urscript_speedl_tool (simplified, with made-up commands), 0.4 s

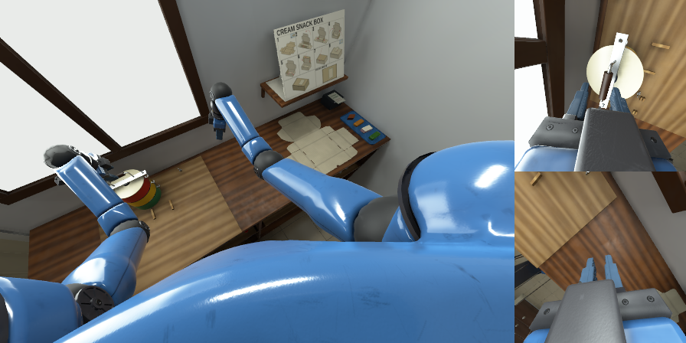R -177 616 548, -21 98 0, -6 -1 100, 20. L -624 641 355, -16 95 27, 51 32 -80, 42. Base. Camera 933, 0 87 49, 100 0 0

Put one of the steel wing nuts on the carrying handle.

right: speedl(in_tool([0.000, 0.000, 0.000, 0.00, 0.00, 0.00]), a=5)
right: rq_move(201)
left: speedl(in_tool([-0.064, 0.071, -0.024, -0.20, -0.03, -0.12]), a=5)
left: rq_move(141)
set_base([0.000, 0.000, 0.000])
